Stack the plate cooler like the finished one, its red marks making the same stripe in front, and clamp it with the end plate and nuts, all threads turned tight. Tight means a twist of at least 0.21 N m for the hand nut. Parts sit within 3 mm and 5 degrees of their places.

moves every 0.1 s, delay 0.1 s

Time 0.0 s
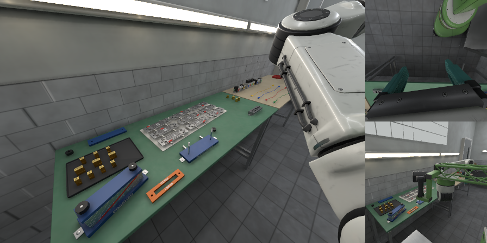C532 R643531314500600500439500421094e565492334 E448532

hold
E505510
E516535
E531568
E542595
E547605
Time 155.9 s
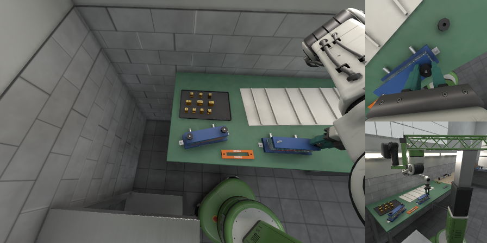C565 R654636289500600500587500451032e591542329 E463566

hold
R500499500500500500500
hold
R500499500500500500506
R500494500
R500488500
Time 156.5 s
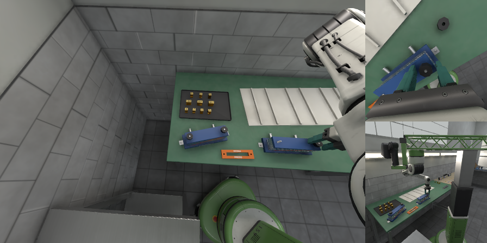C565 R654636288500600500587500450052e591542329 E463566

R501484501500498500500
R503484501500494500500
R506490503500484500500e503495500
R511496505500473500500
R515499507500462500500
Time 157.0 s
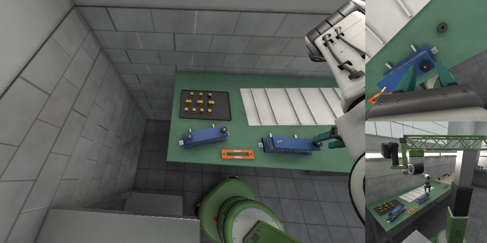C565 R655630289500600500592500460052e591539330 E463566

R518500509500455500500e506509495
R520500510500451500500e508508494
R521500510500449500500e508507494
R521500509500448500500e509508493
R521500509500449500500e511508492
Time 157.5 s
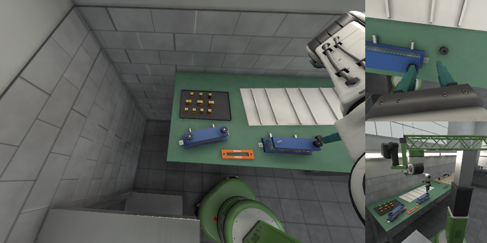C565 R665629294500600500592500538052e595543327 E463566

R520502510500449500500e510508492
R520505510500449500500e510510491
R519513510501452500500e510513489
R518520508501456500500e511514487
R513525506500466499500
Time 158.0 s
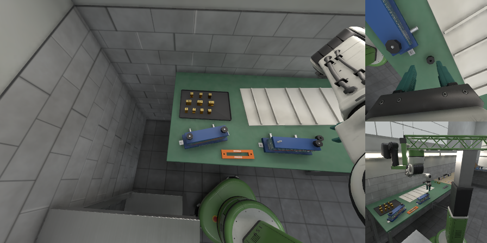C565 R675632299500600500526500597052e600548322 E463566

R509525504500477499500
R504520502501488500500
R502512501
R501505500
hold
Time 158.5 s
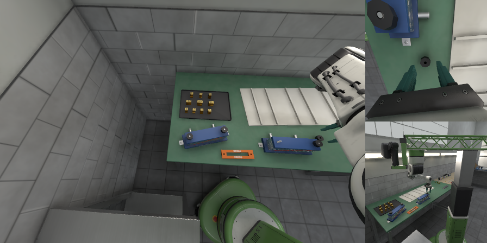C565 R680643301500600500489500599052e604555317 E463566

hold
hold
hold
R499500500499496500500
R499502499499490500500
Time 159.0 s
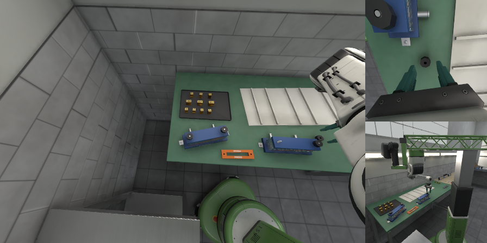C565 R680643301500600500489500599052e604555317 E463566

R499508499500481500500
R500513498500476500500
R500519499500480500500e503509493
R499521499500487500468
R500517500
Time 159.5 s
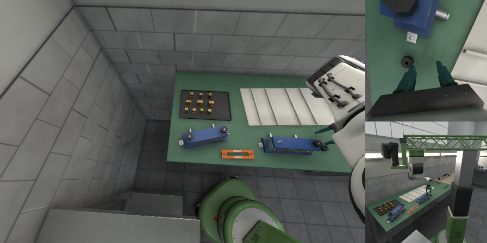C565 R679650300500600500458500591052e604559315 E463566

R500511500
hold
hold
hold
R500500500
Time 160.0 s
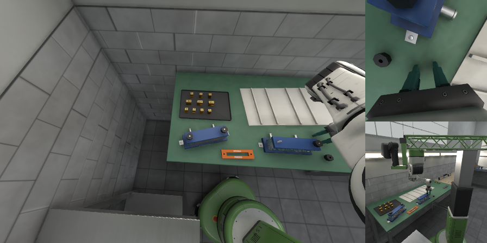C565 R679654300500600500455500589030e605562313 E463566

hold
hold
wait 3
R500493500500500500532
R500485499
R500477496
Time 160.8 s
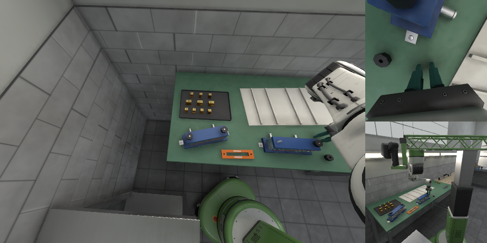C565 R679653300500600500455500590020e605561313 E463566

R500475491
R500481478e502489504
R500490465
R500497455500500500500
R501499454
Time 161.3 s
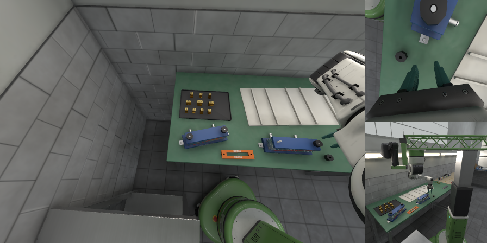C565 R679643291500600500455500590045e605557315 E463566

R501500463
R500500477
R500500490
R500500496
hold
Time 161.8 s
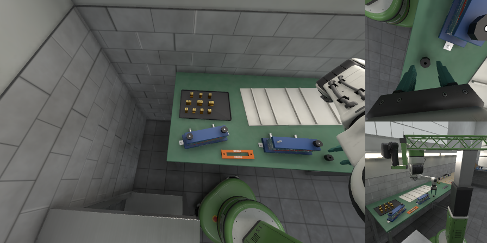C565 R680643276500600500455500589052e609559311 E463566

hold
hold
R500504500500502500500e502499499
R500510500500504500500e503501497
R500518500
R500523500500501500468
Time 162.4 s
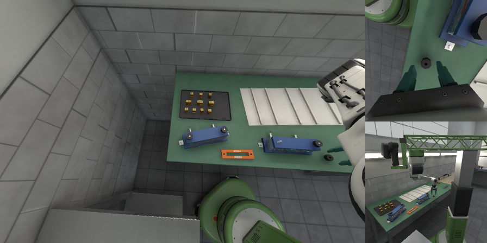C565 R680645275500600500458500591052e610559310 E463566

R500520500
R500514499
R500507500
hold
hold
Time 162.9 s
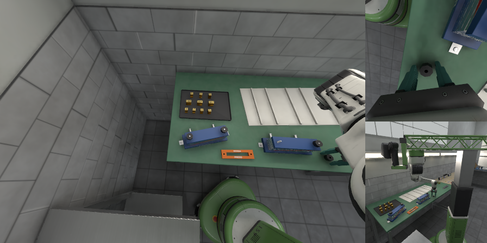C565 R680654275500600500459500591041e610563307 E463566

hold
hold
hold
hold
R500493500
R500484500
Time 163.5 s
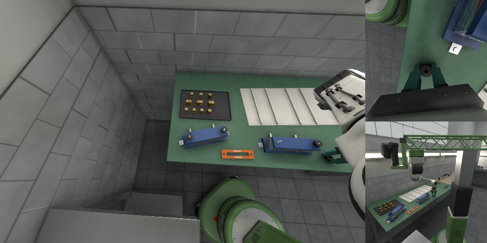C565 R680654275500600500459500591029e610563307 E463566

R499471500500499500500e499484512
R496461501500497500500e497479516
R486454504500490501500e488478522
R474455507500481501500e477481527
R459466511500471500500e463489530
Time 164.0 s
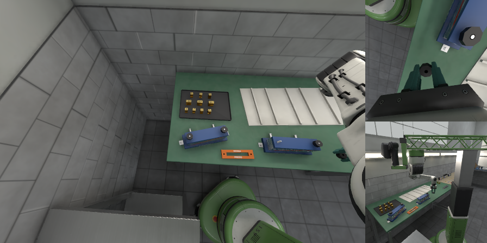C565 R676636277500600500450500586029e608555314 E463566

R448478514500463500500e452498529
R441489516499458501500e444506525
R439497516499456501500e440511520
R438501516500456501500e436513515
R438501516500456501500e433514509
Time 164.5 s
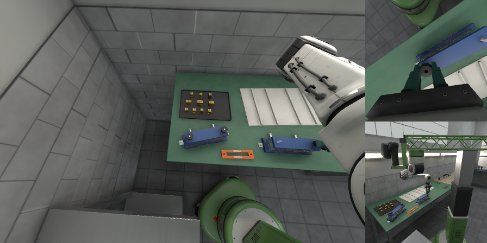C565 R648627284501600500406501534029e582555328 E463566

R439500516499455501500e429515503
R440500516500456500500e428513498
R444501514500460501500e432510493
R452501513500465501500e441508489
R466500509500475501500e457505490
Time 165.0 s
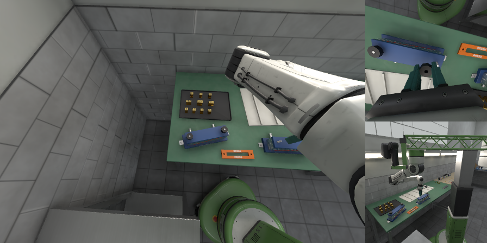C565 R617628292500600500409500459029e546561329 E463566

R479500505500485500500e473503493
R491500503500493500500
R497500501
hold
hold
R501500499
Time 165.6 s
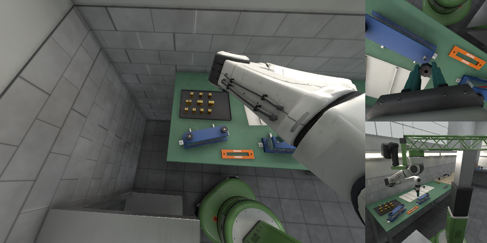C565 R609627294500600500419500442029e533563326 E463566

R502501498
R503502496
R503502495
R503502495
R503502495
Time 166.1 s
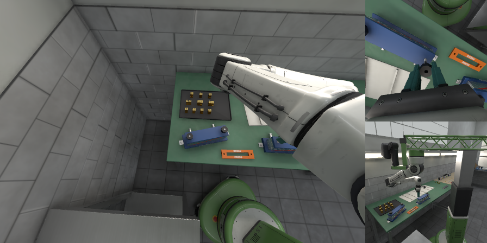C565 R610628293500600500419500442029e534564326 E463566

R503502495
R503503496
R502504498
R500505500
R500505500
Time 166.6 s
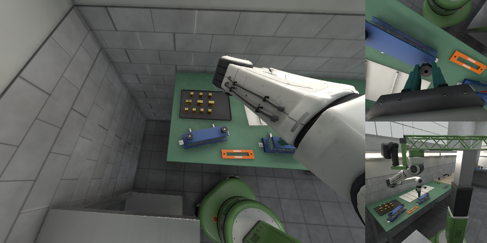C565 R612630291500600500419500442029e536566325 E463566

R500506500
R500506500
R500505500
R500505500e501499500
R500506500
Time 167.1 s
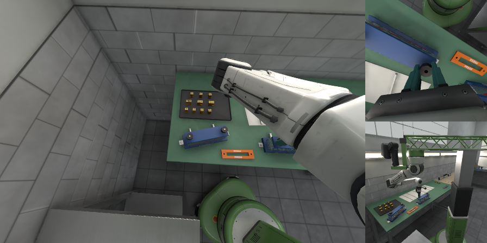C565 R611633291500600500419500442029e536567324 E463566

R500506500
R500505500
R500500500
hold
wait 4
R500500500500516500500
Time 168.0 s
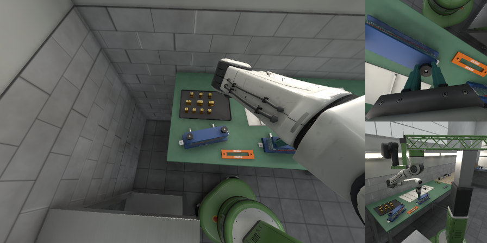C565 R612635291500600500419500442029e536567324 E463566

R500500500500533500500e510480514
R500500500500546500500
R500500500500552500500e518469518
R500500500501556500500
R500500500501557500500e522466516
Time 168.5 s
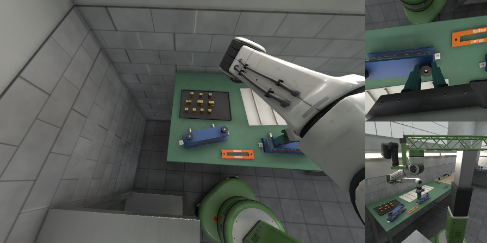C565 R612635291500600500400500508029e541557330 E463566

R501500500500557500500
R501500500501557500500e524470511
R501500500501557499500e524470509
R501500500500557500500
R501500500500557500500e526472505
